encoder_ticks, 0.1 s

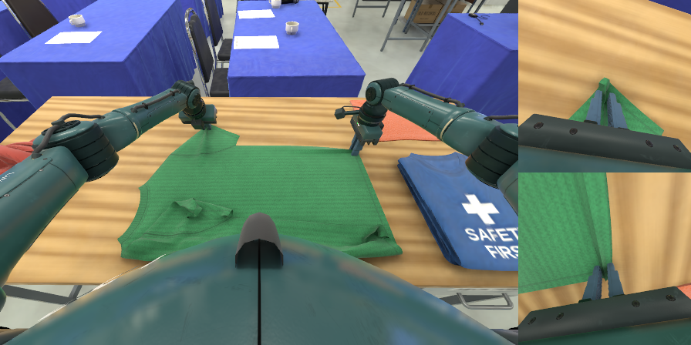R joints 72 32 -83 48 80 -79 -75, 592 -318 814, -2 -1 -100, 100 1 -2, 12. L joints 70 15 -80 37 63 -53 27, 709 195 817, 45 -1 -89, 0 -100 1, 12. Torso joints 395. Base. Head 0 52. Camera 103 0 1315, 62 0 -79, 0 -100 0
2867,2414,1105,2596,2958,1144,1200,12,2849,2218,1137,2471,2767,1445,2356,12,395,0,0,2048,2048,2639

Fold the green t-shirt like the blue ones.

2860,2420,1105,2606,2956,1150,1204,8,2846,2216,1137,2464,2767,1450,2352,8,394,0,0,2048,2049,2639
